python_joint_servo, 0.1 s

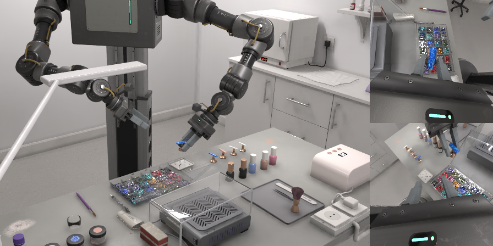R joints 52 1 -74 80 -52 -7 -137, 415 194 214, -18 77 -61, 97 22 0, 50. L joints 63 68 -109 98 -9 11 -125, 473 348 158, 36 -62 -69, -87 -50 0, 28. Torso joints 885. Camera 1917 519 846, -92 -11 -38, -13 99 3
right.servo_j([0.902, 0.025, -1.285, 1.391, -0.910, -0.114, -2.394])
right.gripper.move(0.050)
left.servo_j([1.098, 1.184, -1.906, 1.718, -0.160, 0.198, -2.189])
left.gripper.move(0.028)
torso.move(0.885)

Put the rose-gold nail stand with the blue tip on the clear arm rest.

right.servo_j([0.905, 0.027, -1.284, 1.392, -0.915, -0.109, -2.391])
left.servo_j([1.130, 1.169, -1.842, 1.673, -0.184, 0.129, -2.035])
left.gripper.move(0.022)
